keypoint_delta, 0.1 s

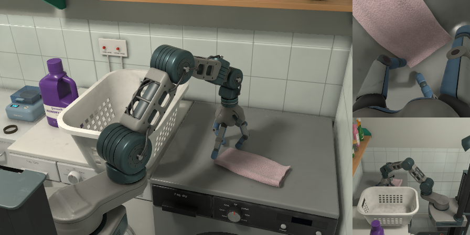R 176 781 1128, 6 100 -4, -83 7 56, 39, tips 0 -29 157, 124 0 138, 0 29 157, -124 0 138. Camera 811, -2 51 86, 100 3 0

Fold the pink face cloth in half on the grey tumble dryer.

R500511500504500497496501503t500500500i500500500m500500500r500500500
